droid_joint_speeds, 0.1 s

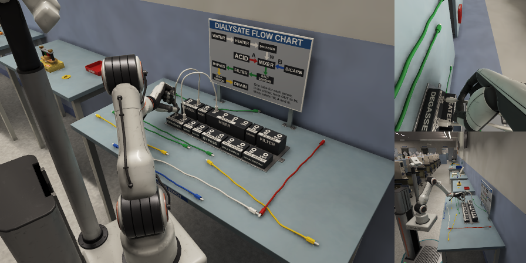R joints -66 30 107 -136 50 71, 514 576 87, 85 -12 -52, 26 94 21, 0, tips 26 56 155, 27 74 157, 10 64 89, -14 61 79, -31 59 72. Torso joints 455. Base. Camera -116 -552 836, 44 69 -57, 82 -57 -5

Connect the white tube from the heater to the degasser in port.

[0.02, 0.07, 0.00, -0.09, 0.03, 0.08, 1.00, 0.000, 0.000, 0.000, 0.000, 0.000, 0.000, 0.000, 0.000, 0.000, 0.000, 0.000, 0.000, 0.000, 0.000, 0.000, 0.000, 0.000, 0.000, 0.00]
